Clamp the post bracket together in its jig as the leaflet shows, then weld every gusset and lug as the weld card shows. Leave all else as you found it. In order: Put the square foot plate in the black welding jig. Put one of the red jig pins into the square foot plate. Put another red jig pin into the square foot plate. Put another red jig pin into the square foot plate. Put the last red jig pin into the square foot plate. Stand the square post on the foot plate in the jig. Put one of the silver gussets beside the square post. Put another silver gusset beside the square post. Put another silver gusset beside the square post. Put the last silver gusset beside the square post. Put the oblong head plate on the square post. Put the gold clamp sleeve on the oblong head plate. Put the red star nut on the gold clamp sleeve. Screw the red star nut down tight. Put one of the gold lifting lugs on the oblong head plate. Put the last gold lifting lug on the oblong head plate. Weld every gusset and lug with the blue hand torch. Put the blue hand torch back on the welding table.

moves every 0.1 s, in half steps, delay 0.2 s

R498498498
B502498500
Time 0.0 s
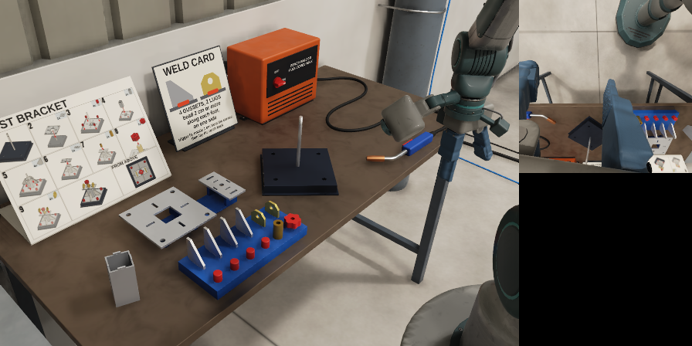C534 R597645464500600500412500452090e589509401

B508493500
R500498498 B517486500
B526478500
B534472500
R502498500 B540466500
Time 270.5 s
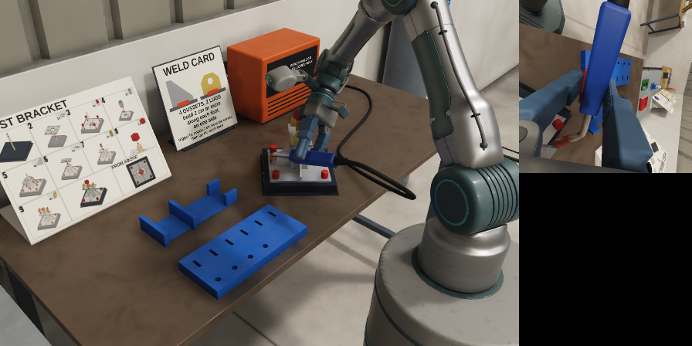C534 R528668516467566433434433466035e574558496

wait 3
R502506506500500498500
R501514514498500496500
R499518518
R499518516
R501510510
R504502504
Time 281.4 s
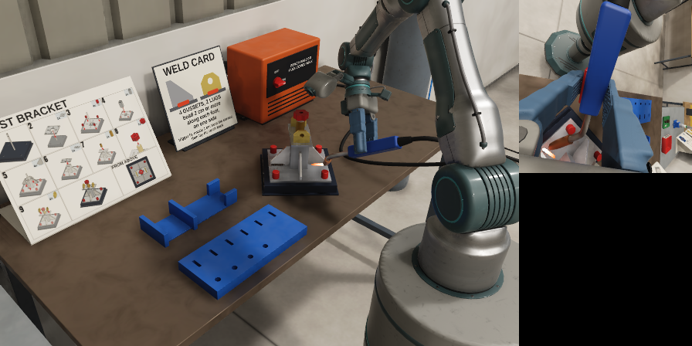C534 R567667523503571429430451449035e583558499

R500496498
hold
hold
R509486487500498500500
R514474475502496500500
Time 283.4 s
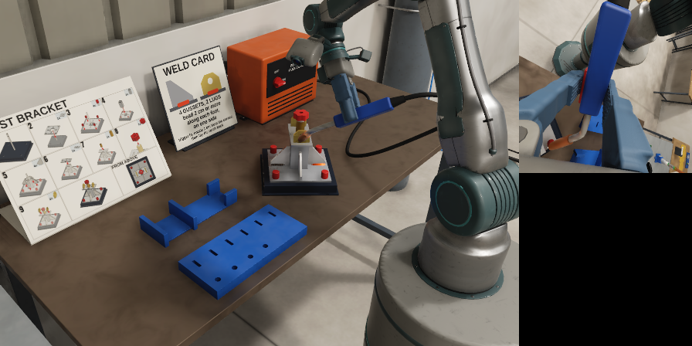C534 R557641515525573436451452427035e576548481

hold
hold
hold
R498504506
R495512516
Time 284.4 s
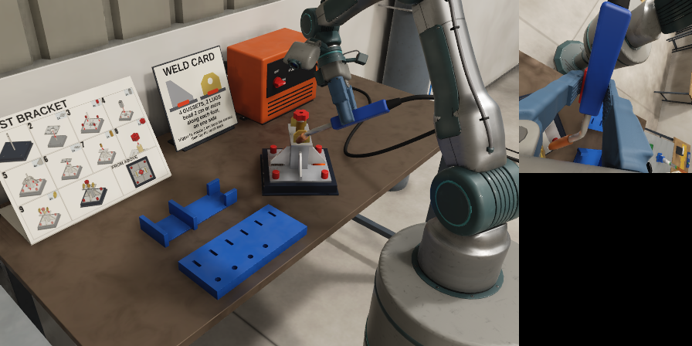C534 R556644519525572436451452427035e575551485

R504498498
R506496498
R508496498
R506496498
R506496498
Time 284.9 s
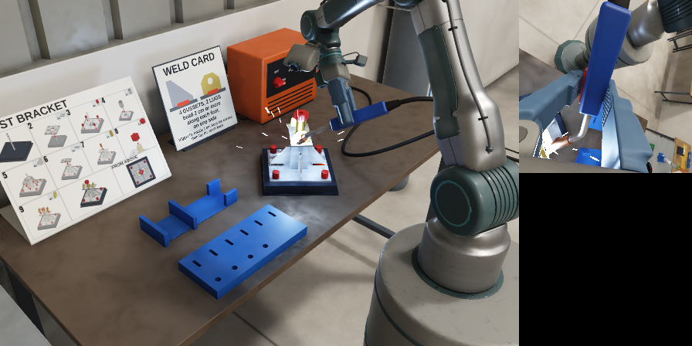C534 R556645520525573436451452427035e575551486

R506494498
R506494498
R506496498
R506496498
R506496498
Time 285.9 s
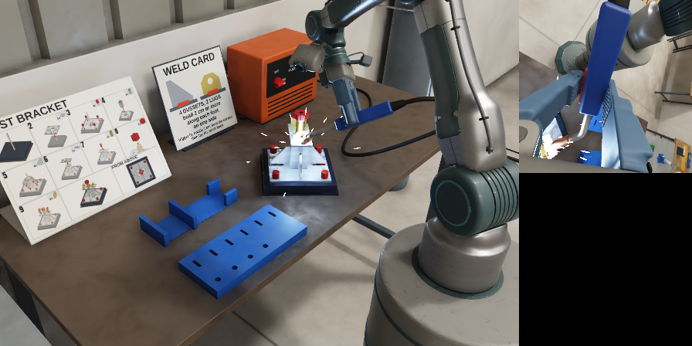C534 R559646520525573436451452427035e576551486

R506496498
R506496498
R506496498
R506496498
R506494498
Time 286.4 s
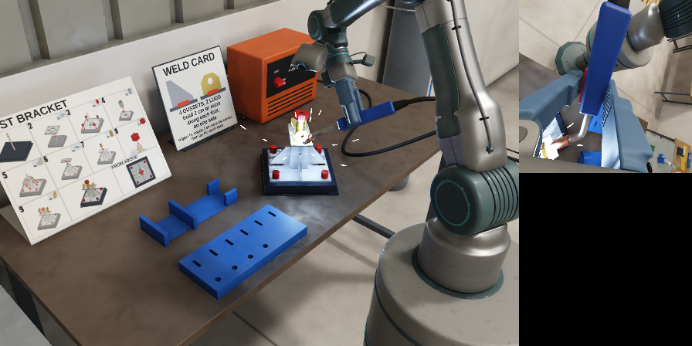C534 R560645520525573436451452427035e577550486

R506494496
R506496496
R506496498
R506496500
R506496498
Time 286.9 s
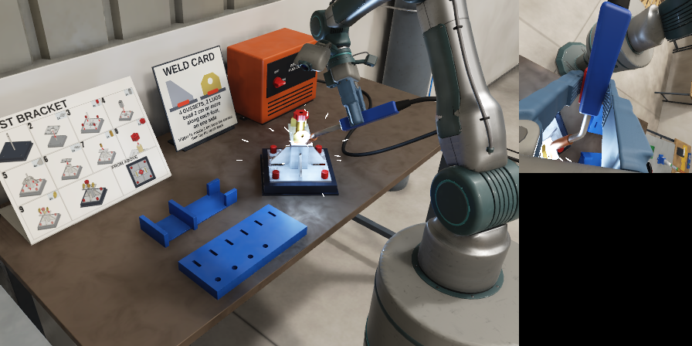C534 R562645520525573436451452427035e577550486

hold
R504494496
R507488490
R509480483
R507474478
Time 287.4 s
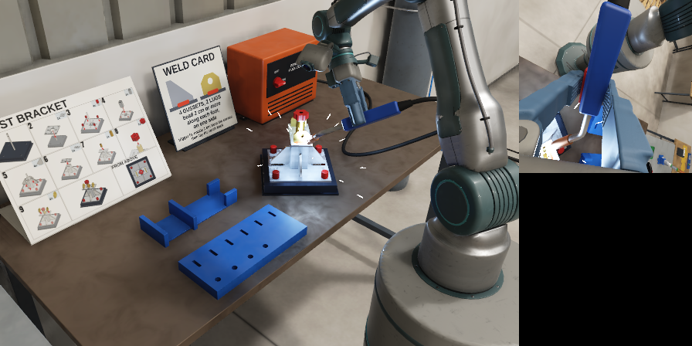C534 R563645520525573436451452427035e578550485

R507476478
R505484486
hold
hold
hold
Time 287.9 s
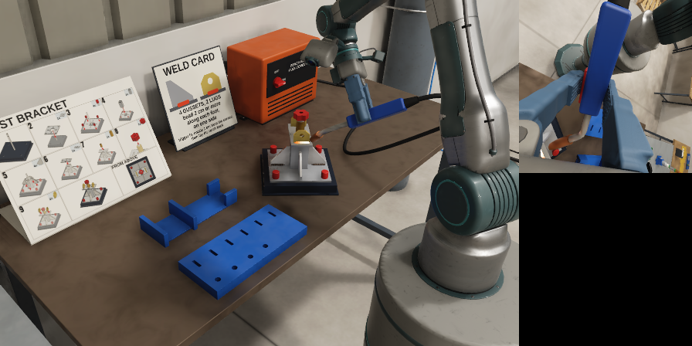C534 R565641516525573436451452427035e580547481

R512490501502496498500
R526484508504488500500
R544482529510476503500
R559484550512464505500
R564490572514458505500
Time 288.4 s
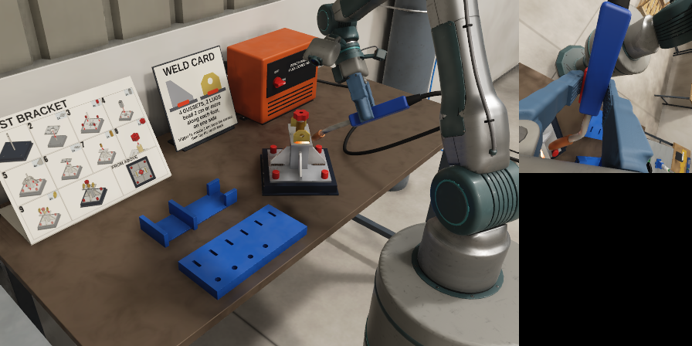C534 R567640517527573438454453425035e581546480

R557500586514456507500
R540510597514458507500
R522518598512462507500
R501526590510470505500
R483532577508478504500
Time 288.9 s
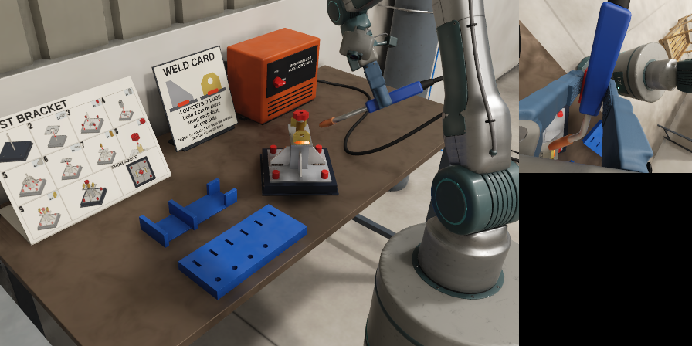C534 R581640535540581458487459410035e583546481

R475526553506488502500
R478516531504494500500
R487506511
hold
hold
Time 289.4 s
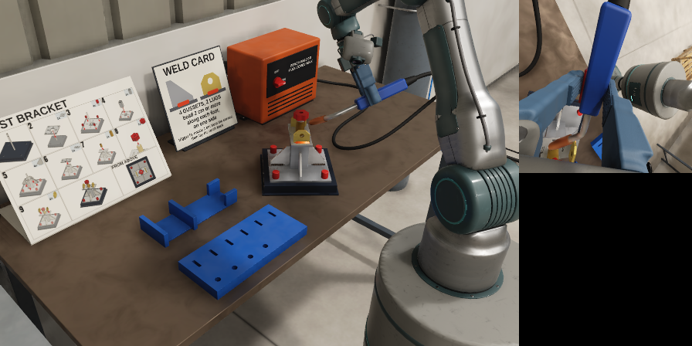C534 R579647552543584468504463407034e579553491

hold
hold
hold
R498496498502500500500
hold
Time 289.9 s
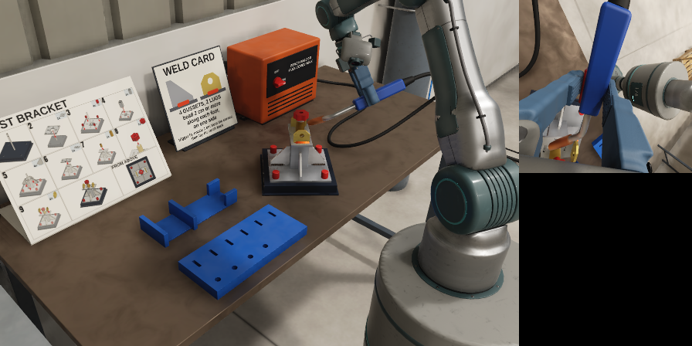C534 R578648553543585469504464407034e579554491

hold
hold
hold
hold
hold
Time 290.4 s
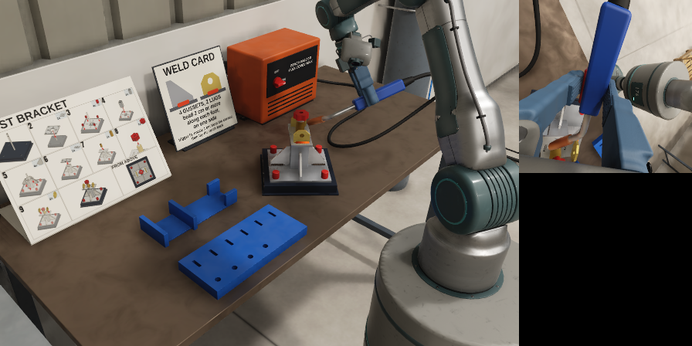C534 R578648553543585469505464407034e579553491

R492500506
R483506511
R477512517500498500500
R477512517
R479512515
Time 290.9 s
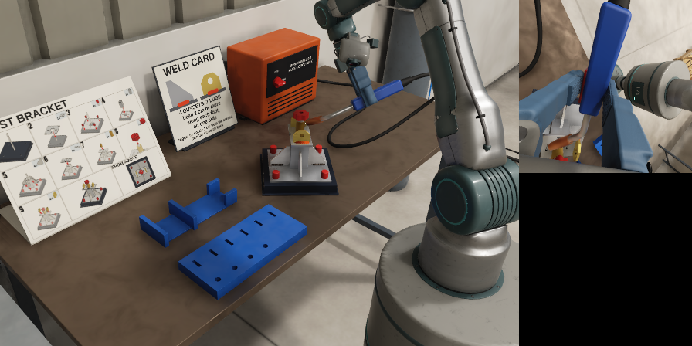C534 R576649555543585469505464407034e578555493

R485508509
R492502504
R498496500
R502494498
R506496498
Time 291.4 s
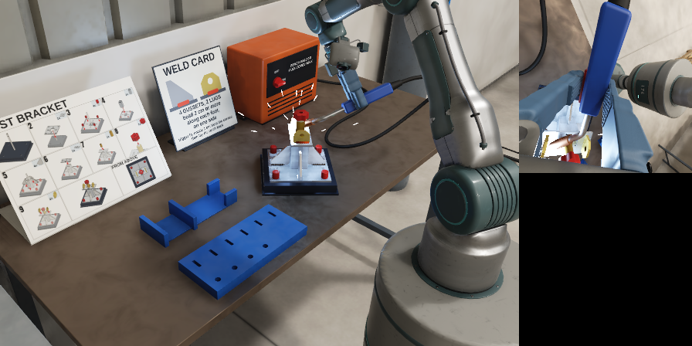C534 R572652558543585469505464407034e575559497

R506496498
R506494498
R506494498
R506494498
R504496498
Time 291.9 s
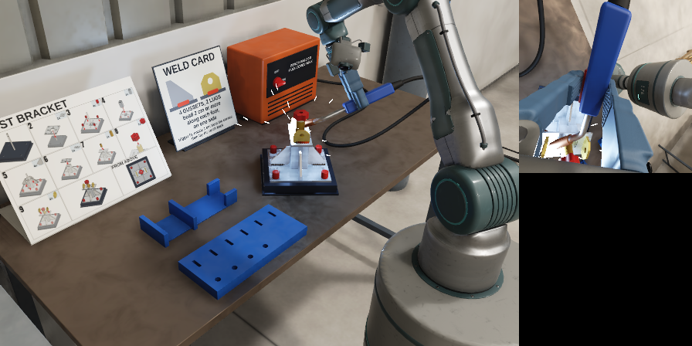C534 R573652559543585469506464407034e575558497

R504496498
R506496498
R506494498
R506494496
R504494496
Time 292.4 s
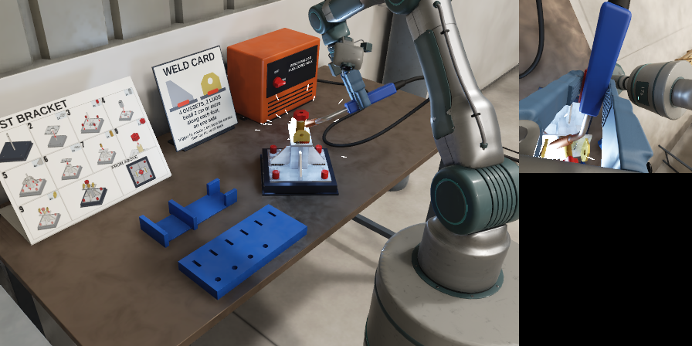C534 R574653559543585469506464407034e576558496

R504494498
R504496498
R504496498
R506496496
R506494496
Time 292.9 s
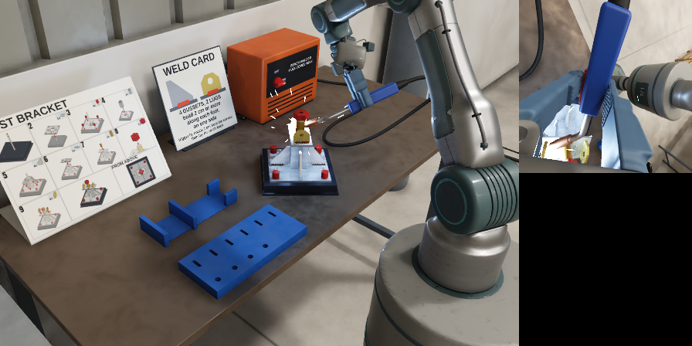C534 R576652559543585469506464407034e577558496

hold
R504494498
R504496498
R506496498
R506496498
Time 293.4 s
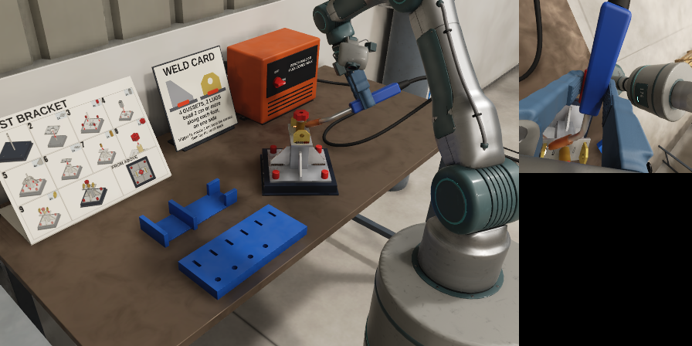C534 R577652558543585469506464407034e577558496

R506494498
R504494496
R504494496
R504496498
R504496498
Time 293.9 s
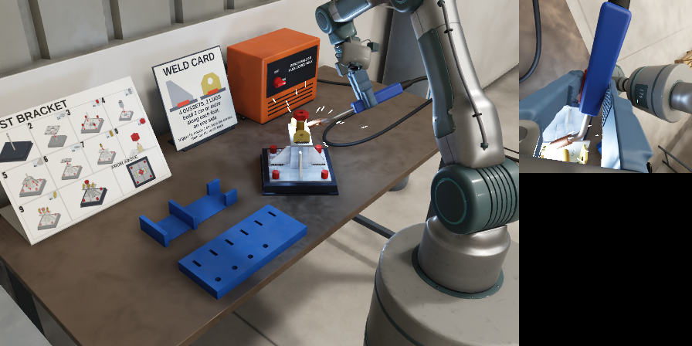C534 R579652559543585469506464407034e578557496

R506494496
R513486491
R519480483
R525474477
R525474477
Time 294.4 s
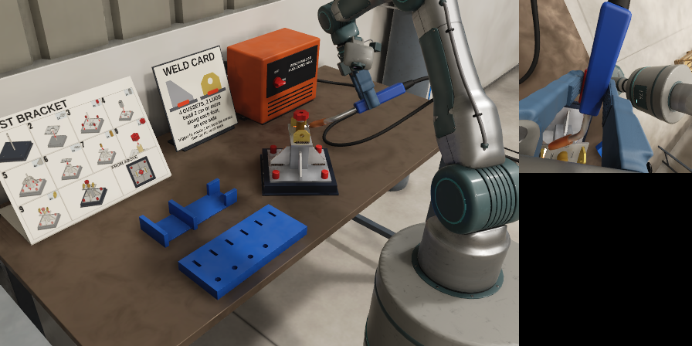C534 R580652558543585469506464407034e579556495

R515482485
R504490494
hold
hold
hold
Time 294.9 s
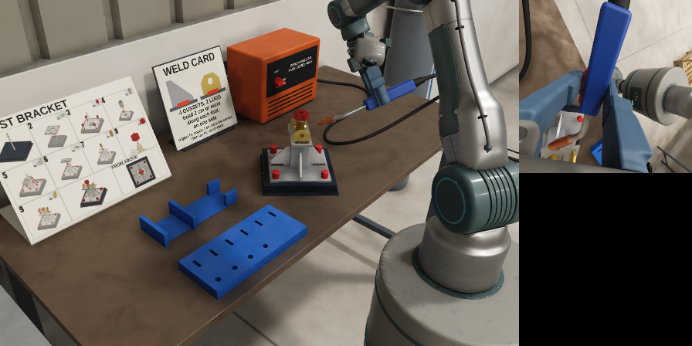C534 R585648554542585469506464407034e582553491

R506496494498496498500
R510500495492488498500
R510514497482476493500
R502530500473464490500
R486548505469458486500
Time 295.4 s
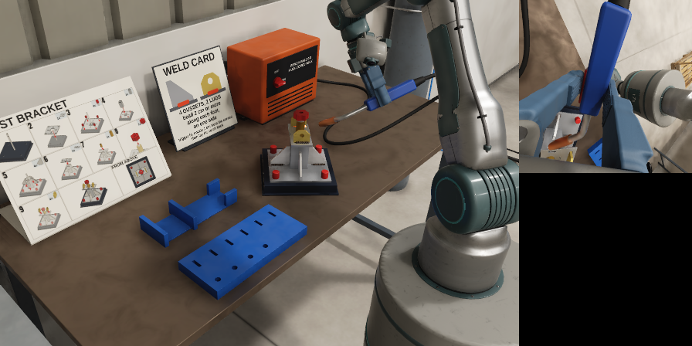C534 R586648554544584469507462408034e582553492

R467558508471458484500
R458558505477464487500
R454552501485474491500
R464538498492486496500
R476524499498494498500
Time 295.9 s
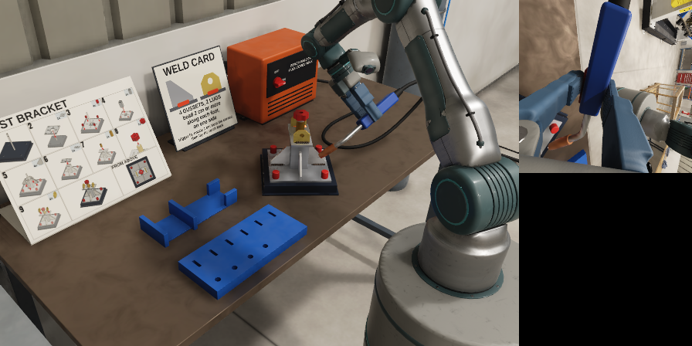C534 R583660556562571467530439427034e571565502

R488508499
R496500498
hold
hold
hold
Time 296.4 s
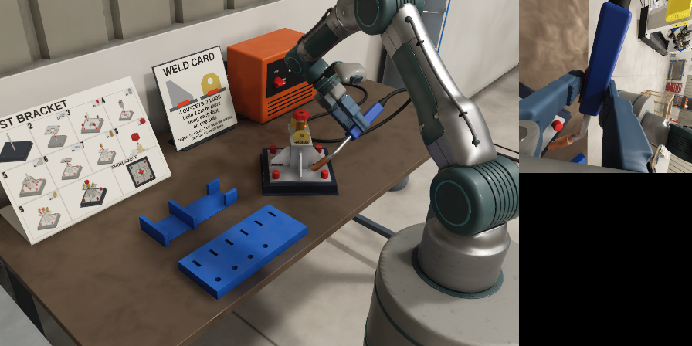C534 R576668556567567469535434433034e565571505

hold
hold
hold
hold
hold
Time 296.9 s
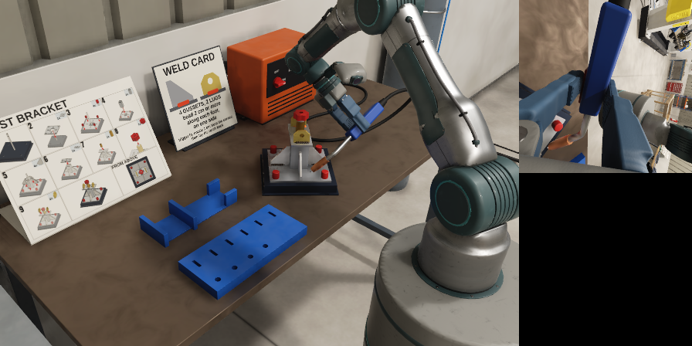C534 R576668556567567469535434433034e565571505

hold
hold
hold
R490502499500498500500
R482512501
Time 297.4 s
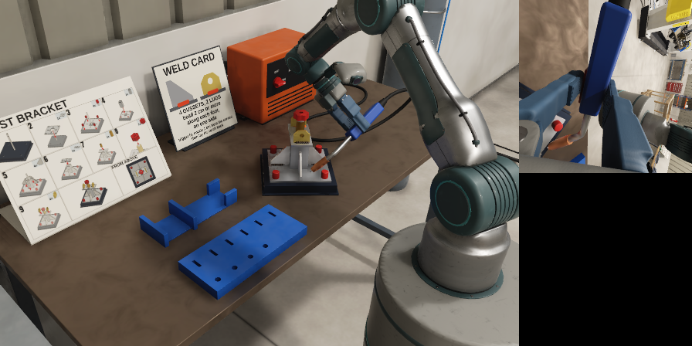C534 R576668556567567469535434433034e565571505

R476518501500498498500
R478516499
R486508499
R492502500
R498498502
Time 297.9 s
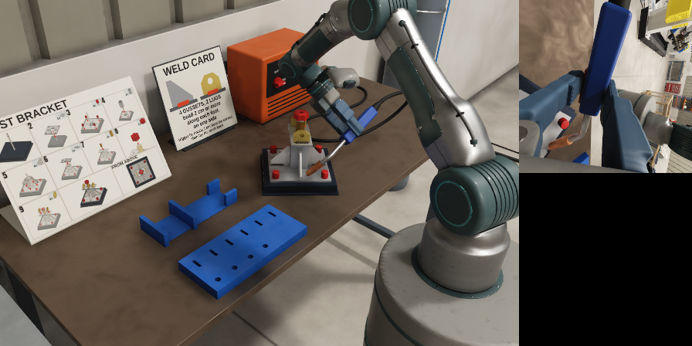C534 R572672556568566469535433434034e562574506

R500496504
R500496504
R500496504
R500496502
R500496504
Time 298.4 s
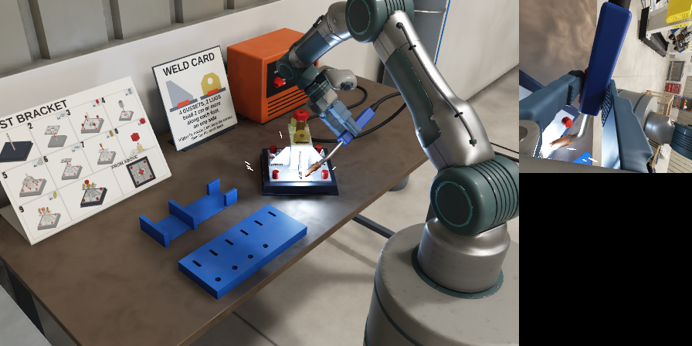C534 R571673557568567469535433434034e562575507

R500496504
R500496504
R500496504
R500496504
R502494502
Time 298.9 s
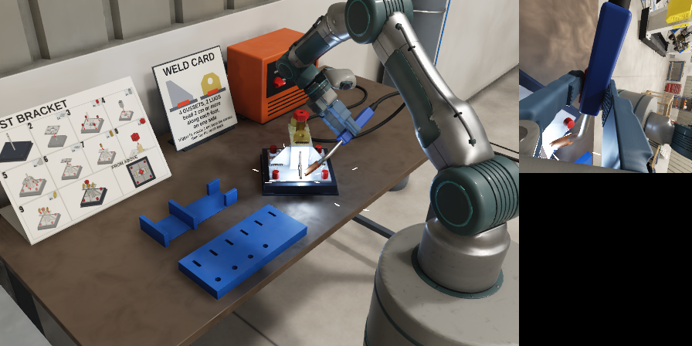C534 R571673559568566469535433434034e562576508

R502494502
R500494504
R500496504
R500496504
R500496504
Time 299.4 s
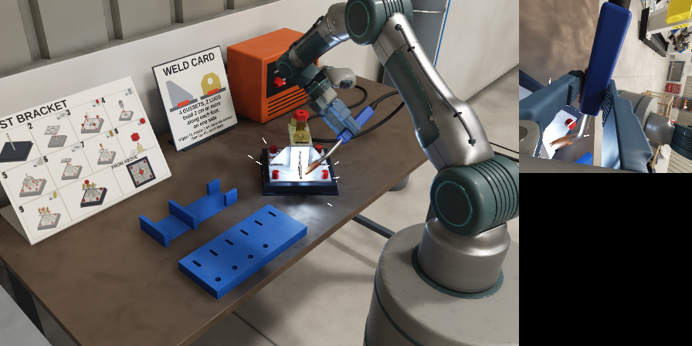C534 R571673560568567469535433434034e562577508

R500496504
R500496502
R500494502
R500494504
R500496504
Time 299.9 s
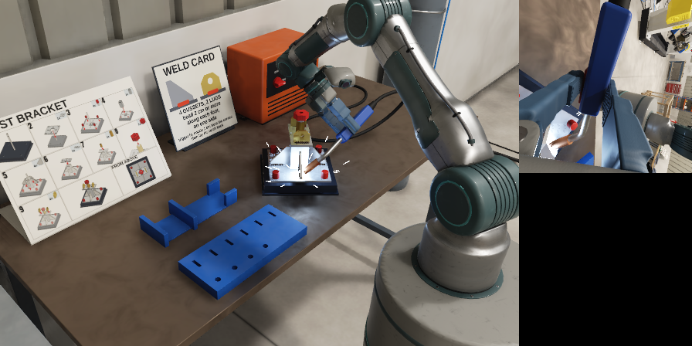C534 R571673562568566469535433434034e562578509

R500496504
R500496504
R500496504
R502496502
R502496502
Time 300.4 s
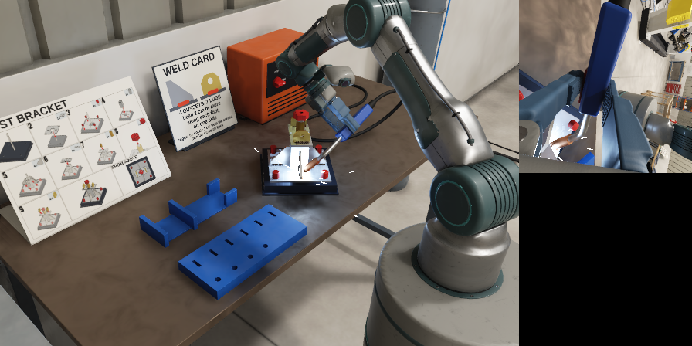C534 R571673563568567469535433434034e562579510

R500494502
R500494502
R508486500
R516480499
R520474499
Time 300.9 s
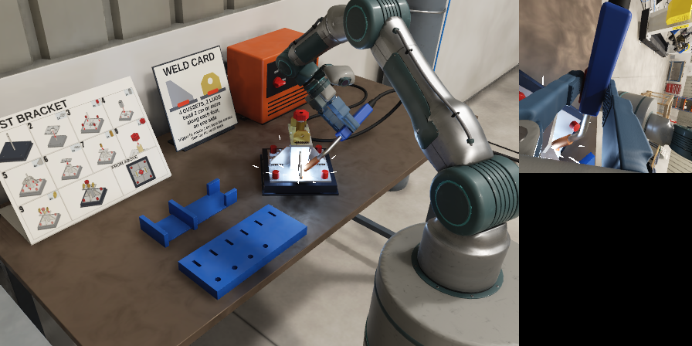C534 R571673564568566469535433434034e562580511

R518476499
R512484499
hold
hold
hold
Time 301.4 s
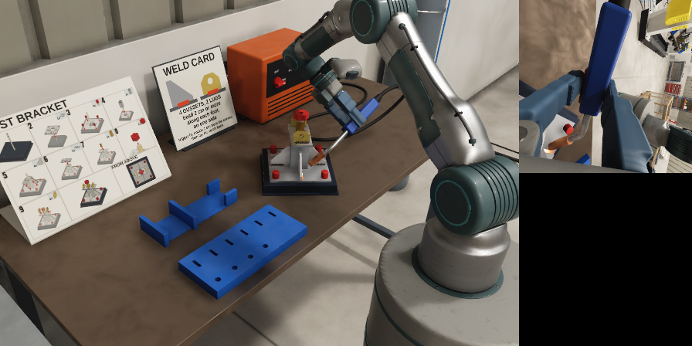C534 R575669565568567469535434434034e565577509

hold
hold
R514486499
R530474504502498500500
R553458513504496500500
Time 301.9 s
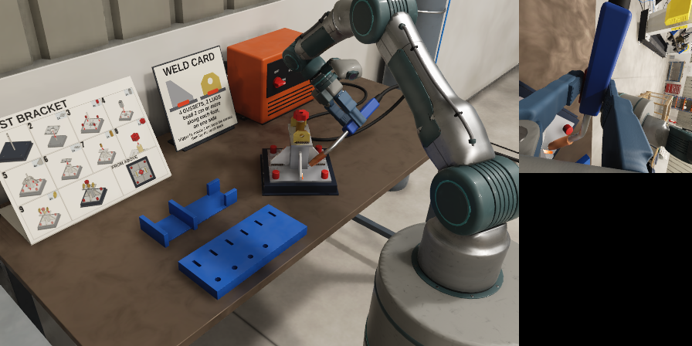C534 R575669565568566469535433434034e564577510

R564450528508492500500
R555452551516484499500
R530462572524478499500
R487484577526474500500
R452502573524476499500
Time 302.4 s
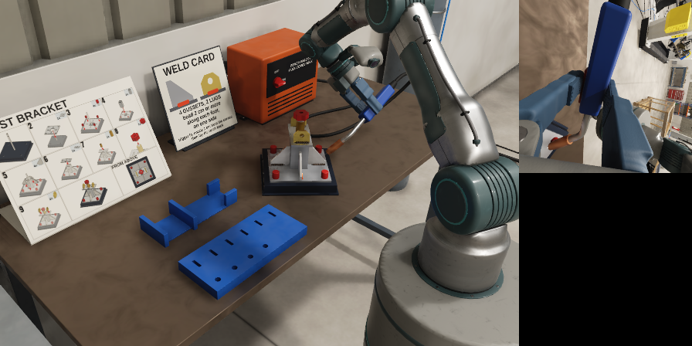C534 R588660571569569477540437433035e572570507

R427518554520482499500
R422524533514488501500
R437522514510492501500
R458514503
R478504499
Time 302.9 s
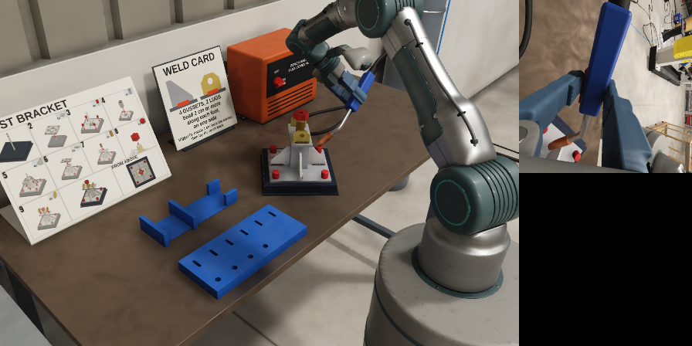C534 R577662587571570501551449431034e566574508

hold
R500498498
hold
hold
hold
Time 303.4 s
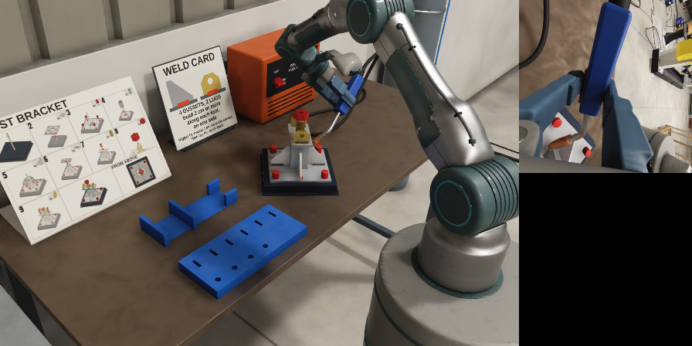C534 R571664588571571503552451431034e563576508

hold
hold
hold
R492504498
R484512495
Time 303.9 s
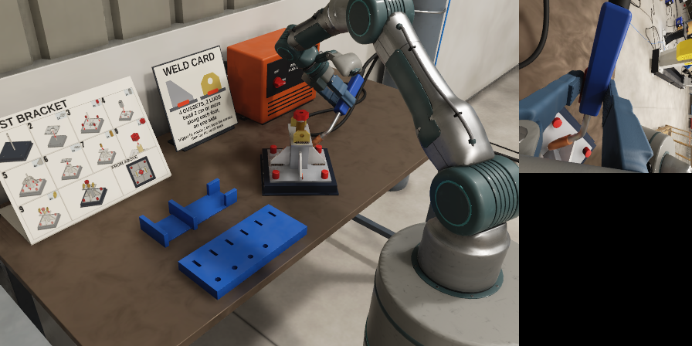C534 R571664588571571503552451431034e562577508

R478518497
R478516497
R484510497
R494502500
R500496502
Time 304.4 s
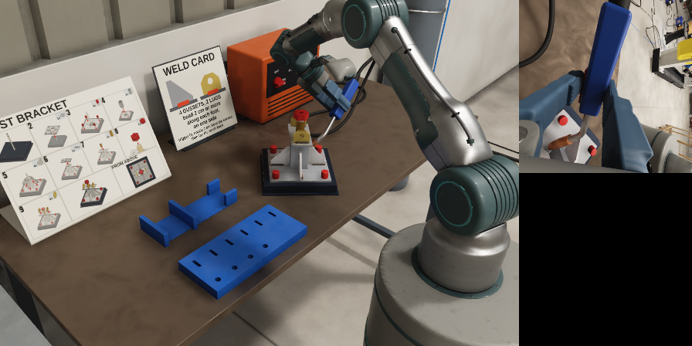C534 R568668588571570503552450431034e560580509

R500496502
R500496502
R500494504
R500494504
R500496504
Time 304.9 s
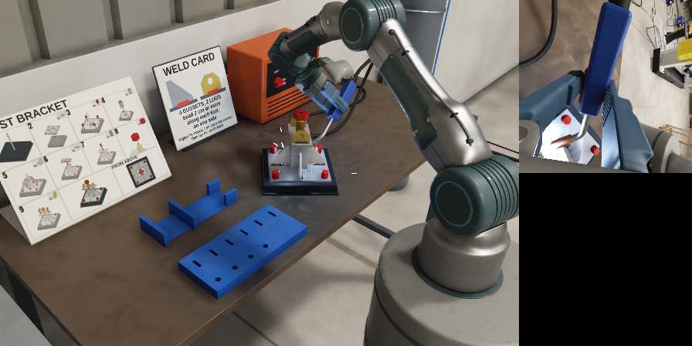C534 R567669589571571503552451431034e559581510

R500496502
R500496502
R500494504
R500494504
R500494504
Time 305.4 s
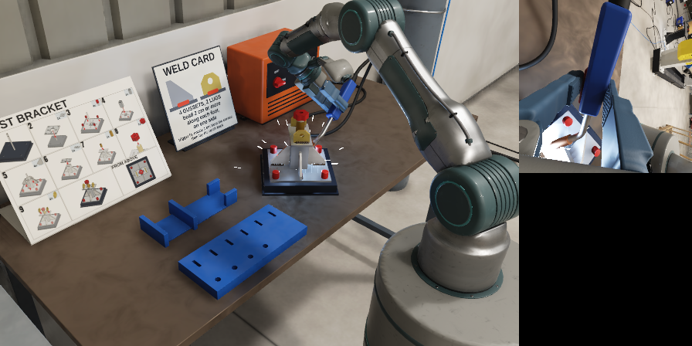C534 R567669590571570503552450431034e559582511

R500496502
R500496502
R500494504
R500494504
R500496504
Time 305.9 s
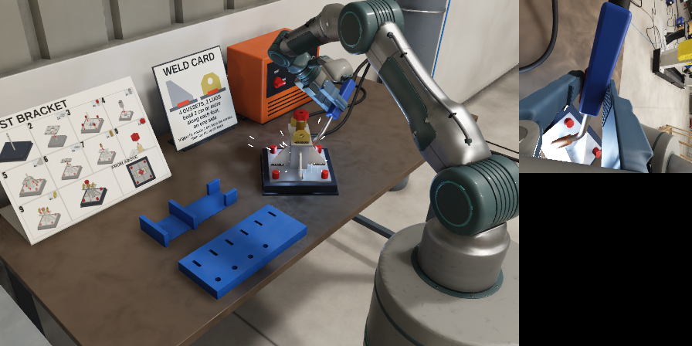C534 R567669591571571503552450431034e559583512

R500496502
R500496502
R500494502
R500494502
R500494504
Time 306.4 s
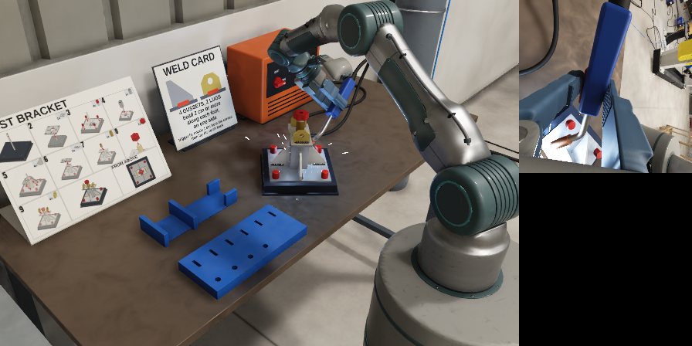C534 R567669593571571503552451431034e559585512

R500496504
R500496504
R500494502
R500494502
R500494502
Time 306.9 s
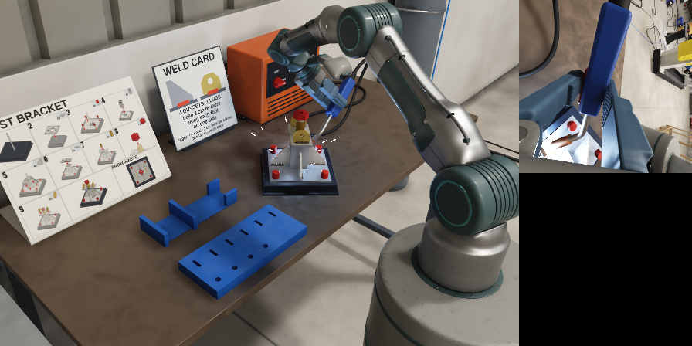C534 R567669594571571503552450431034e559586513

R500496502
R502494502
R508488500
R516480499
R520474497
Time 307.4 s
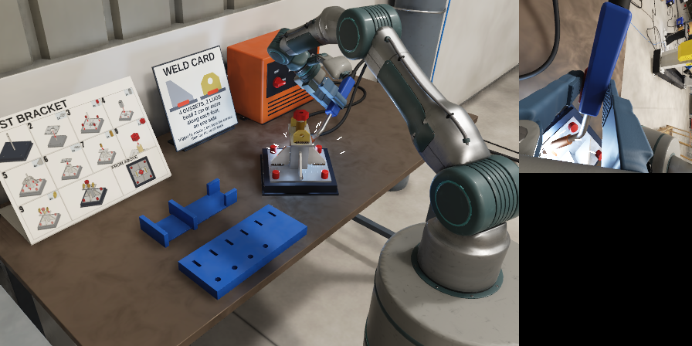C534 R567669596571571503552451431034e559587514

R520474497
R512482499
hold
hold
hold
